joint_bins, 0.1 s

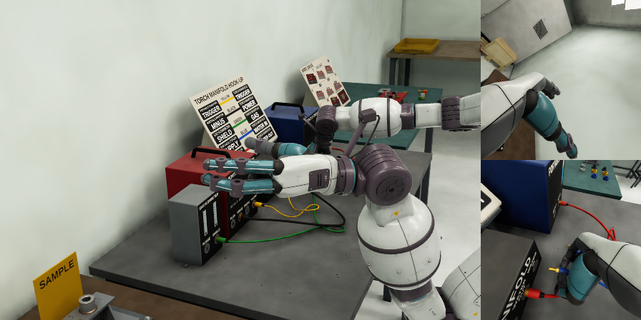R joints 30 67 -17 76 46 -76 121, 622 -803 41, 44 16 -88, -38 -86 -34, 3, tips 23 41 133, 27 71 135, 9 56 79. L joints 45 -3 20 133 -2 -66 80, 692 376 548, 95 -31 10, -31 -95 -2, 119, tips 21 14 152, 30 -130 154, 6 -130 154. Torso joints 537. Base. Camera 531 1241 881, 16 -92 -36, -99 -16 -4

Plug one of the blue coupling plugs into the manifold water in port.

134 125 127 123 125 126 127 0 128 129 128 128 128 128 128 128 128 128 128 128 129 128 128 128 255 128 128 128 128 128 128 128 128 128 128 128 128 128
